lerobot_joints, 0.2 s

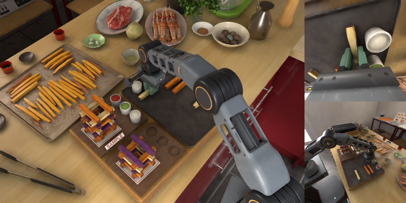R joints 28 52 62 1 65 -103, 582 -277 67, 1 1 -100, 97 -26 0, 19. Torso joints 535. Camera 196 384 930, 31 -54 -78, -87 -49 -1
{"j1.pos": 28.2, "j2.pos": 52.3, "j3.pos": 62.2, "j4.pos": 0.8, "j5.pos": 65.4, "j6.pos": -103.5, "grip.pos": 20, "t1.pos": 534.6}

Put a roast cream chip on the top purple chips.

{"j1.pos": 28.2, "j2.pos": 52.3, "j3.pos": 62.2, "j4.pos": 0.8, "j5.pos": 65.4, "j6.pos": -103.5, "grip.pos": 13, "t1.pos": 534.6}
